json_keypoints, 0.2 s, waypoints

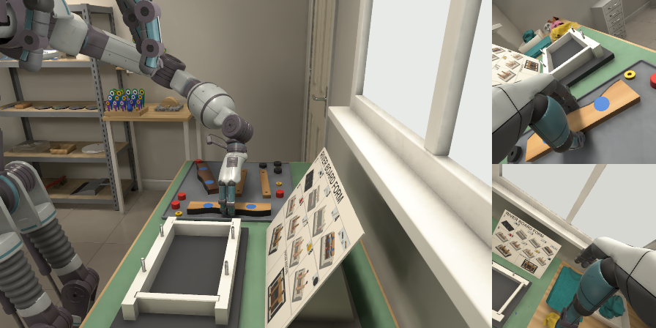R 498 -462 532, 0 0 -100, 100 0 0, 119, tips 21 -14 152, 30 130 154, 6 130 155. L 591 128 28, 1 0 -100, 2 100 0, 45, tips 21 -24 153, 34 -89 154, 9 -90 154. Base. Camera 699 -873 561, -5 93 -36, 100 5 -1
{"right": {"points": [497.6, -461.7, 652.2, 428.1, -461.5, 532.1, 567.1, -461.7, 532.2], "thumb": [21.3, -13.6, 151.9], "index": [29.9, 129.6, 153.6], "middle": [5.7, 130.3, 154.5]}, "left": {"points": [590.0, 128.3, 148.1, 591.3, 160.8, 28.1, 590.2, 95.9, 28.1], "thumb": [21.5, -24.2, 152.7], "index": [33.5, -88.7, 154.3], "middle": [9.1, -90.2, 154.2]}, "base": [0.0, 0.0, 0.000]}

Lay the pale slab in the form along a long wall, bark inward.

{"right": {"points": [497.5, -461.5, 652.7, 428.0, -461.6, 532.7, 567.0, -461.6, 532.7], "thumb": [21.2, -13.5, 151.9]}, "left": {"points": [589.0, 111.2, 173.9, 589.3, 135.0, 53.9, 588.1, 87.1, 54.0], "thumb": [23.4, -47.6, 147.7], "index": [32.4, -76.4, 152.2], "middle": [8.1, -77.8, 150.9]}, "base": [0.1, 0.2, 0.000]}
